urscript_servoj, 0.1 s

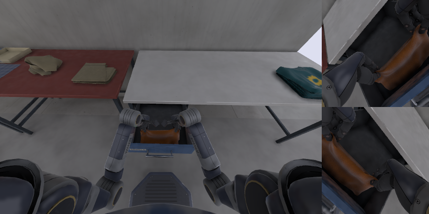R joints 12 11 -34 109 2 -95 11, 409 -89 764, -22 -5 -97, 95 22 -22, 1, tips 17 37 125, 22 54 127, 4 52 125, -11 42 119, -28 49 109. L joints -12 9 -6 110 -1 -95 5, 408 95 763, -22 5 -97, -95 22 22, 1, tips 17 -37 124, 22 -53 127, 9 -54 127, -13 -48 122, -27 -49 109. Torso joints 509. Base. Head 0 52. Camera 108 0 1363, 62 0 -78, 0 -100 0
servoj([0.2026, 0.1962, -0.5947, 1.9079, 0.0381, -1.6528, 0.1875]) # right
rq_move(252) # right
set_thumb([0.017, 0.037, 0.125]) # right
set_index([0.022, 0.054, 0.127]) # right
set_middle([0.004, 0.052, 0.125]) # right
set_ring([-0.011, 0.042, 0.119]) # right
set_little([-0.028, 0.049, 0.109]) # right
servoj([-0.2088, 0.1589, -0.1093, 1.9137, -0.0195, -1.6525, 0.0897]) # left
rq_move(251) # left
set_thumb([0.017, -0.037, 0.124]) # left
set_index([0.022, -0.053, 0.127]) # left
set_middle([0.009, -0.054, 0.127]) # left
set_ring([-0.013, -0.048, 0.122]) # left
set_little([-0.027, -0.049, 0.109]) # left
set_torso([0.509])
set_base([0.000, 0.000, 0.0000])
set_head([0.0003, 0.9001])

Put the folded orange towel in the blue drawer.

servoj([0.2179, 0.2379, -0.6048, 1.8298, 0.0636, -1.6061, 0.1894]) # right
rq_move(255) # right
set_thumb([0.021, 0.079, 0.101]) # right
set_index([0.018, 0.025, 0.113]) # right
set_middle([0.005, 0.040, 0.119]) # right
set_ring([-0.012, 0.042, 0.119]) # right
set_little([-0.028, 0.050, 0.109]) # right
servoj([-0.1995, 0.1936, -0.1016, 1.8349, -0.0123, -1.6003, 0.0750]) # left
rq_move(255) # left
set_thumb([0.021, -0.078, 0.101]) # left
set_index([0.018, -0.026, 0.113]) # left
set_middle([0.005, -0.039, 0.119]) # left
set_ring([-0.013, -0.047, 0.122]) # left
set_base([0.000, 0.000, 0.0003])
set_head([-0.0017, 0.8999])
